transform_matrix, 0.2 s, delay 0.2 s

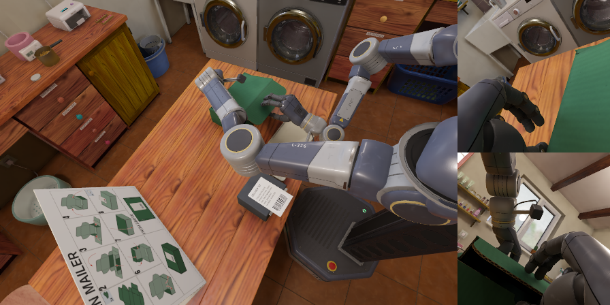R 486 19 925, 89 6 -46, 46 3 89, 35, tips 15 22 125, 24 71 125, 6 71 125, -10 40 66, -21 39 59. L 711 34 899, 12 -13 -98, -68 71 -17, 19, tips 15 -30 124, 23 -63 125, 7 -64 125, -10 -40 66, -22 -39 60. Base. Camera 200 472 1550, 39 -31 -87, -75 -65 -10
right matrix: -0.067 0.455 0.888 0.486 0.998 0.030 0.060 0.019 0.001 0.890 -0.456 0.925; gripper: 0.035; thumb: 0.015 0.022 0.125; index: 0.024 0.071 0.125; middle: 0.006 0.071 0.125; ring: -0.010 0.040 0.066; little: -0.021 0.039 0.059
left matrix: -0.719 -0.685 0.118 0.711 -0.695 0.708 -0.128 0.034 0.003 -0.174 -0.985 0.899; gripper: 0.019; thumb: 0.015 -0.030 0.124; index: 0.023 -0.063 0.125; middle: 0.007 -0.064 0.125; ring: -0.010 -0.040 0.066; little: -0.022 -0.039 0.060
base: 0.000 0.000 0.000

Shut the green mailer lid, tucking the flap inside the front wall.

right matrix: -0.067 0.472 0.879 0.488 0.998 0.036 0.057 0.019 -0.005 0.881 -0.473 0.943; gripper: 0.025; thumb: 0.015 0.027 0.125; index: 0.024 0.066 0.125; middle: 0.006 0.067 0.125
left matrix: -0.719 -0.684 0.118 0.711 -0.695 0.708 -0.128 0.034 0.004 -0.174 -0.985 0.899; thumb: 0.016 -0.029 0.124; index: 0.023 -0.064 0.125; ring: -0.010 -0.040 0.065; little: -0.021 -0.039 0.060
